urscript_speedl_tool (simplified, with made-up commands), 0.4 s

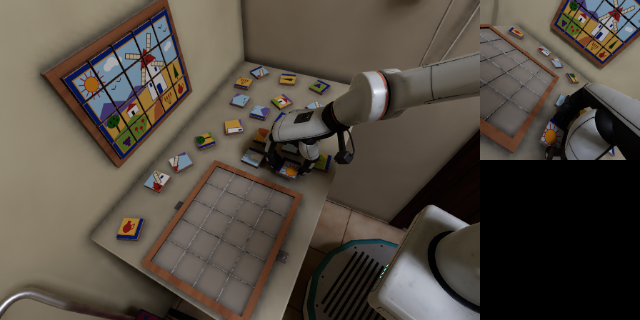R 89 563 403, 0 100 0, -88 0 47, 50, tips 22 30 177, 34 101 179, 9 101 178, -14 57 87, -30 57 78. Base. Camera 1437, -6 79 60, 100 8 0

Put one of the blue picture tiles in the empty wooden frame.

speedl(in_tool([0.067, 0.029, -0.059, 0.00, 0.00, -0.30]), a=5)
rq_move(190)
set_thumb([0.000, 0.000, 0.000])
set_index([0.000, 0.000, 0.000])
set_middle([0.000, 0.000, 0.000])
set_ring([-0.001, 0.002, -0.011])
set_little([-0.003, 0.004, -0.010])
set_base([0.000, 0.000, 0.000])
